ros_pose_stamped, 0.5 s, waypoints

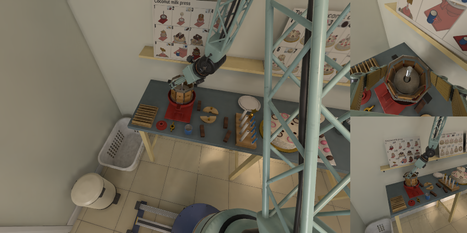R 777 345 215, 44 43 -79, 71 -71 0, 148. Base. Camera 51 226 844, 58 13 -81, 22 -97 0
pose: {position: {x: 0.7767, y: 0.3454, z: 0.2152}, orientation: {x: -0.873, y: -0.363, z: -0.300, w: 0.123}}
gripper: {position: 0.1480}
base: {forward: 0.0000, left: 0.0000, turn_left: 0.000}

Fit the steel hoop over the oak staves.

pose: {position: {x: 0.7759, y: 0.3452, z: 0.2026}, orientation: {x: -0.875, y: -0.359, z: -0.301, w: 0.125}}
gripper: {position: 0.1354}
base: {forward: 0.0000, left: -0.0002, turn_left: 0.000}
